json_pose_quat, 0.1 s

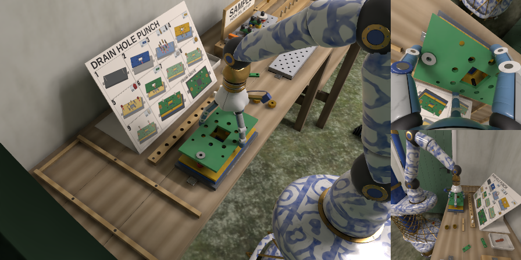R 449 -38 62, 1 -1 -100, 0 100 -1, 137, tips 0 -75 148, 67 38 147, -66 38 148. Base. Camera 166 562 768, 37 -56 -75, -82 -57 2
{"arm": {"position": [0.449, -0.038, 0.062], "rotation": [0.004, 0.000, 1.000, -0.006], "gripper": 0.137, "thumb": [0.000, -0.075, 0.148], "index": [0.067, 0.038, 0.147], "middle": [-0.066, 0.038, 0.148]}, "base": [0.000, 0.000, 0.000]}

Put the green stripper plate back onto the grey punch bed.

{"arm": {"position": [0.449, -0.039, 0.057], "rotation": [0.004, -0.001, 1.000, -0.002], "gripper": 0.121, "thumb": [-0.002, -0.069, 0.150], "index": [0.022, 0.028, 0.150], "middle": [-0.021, 0.029, 0.150]}}
